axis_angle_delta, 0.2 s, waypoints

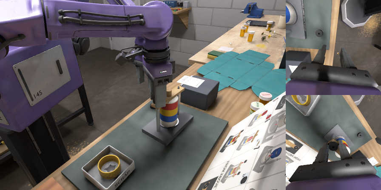R 533 7 151, 0 0 -100, -62 78 0, 35. L 424 190 94, 0 -1 -100, -93 37 0, 46. Base. Camera 685 -425 457, -35 77 -54, 92 38 -6

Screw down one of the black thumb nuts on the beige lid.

right position: 0.0 0.0 0.0; rotation: 0.00 0.00 1.00 34.0
left position: 0.0 0.0 0.0
base: 0.0 0.0 0.0
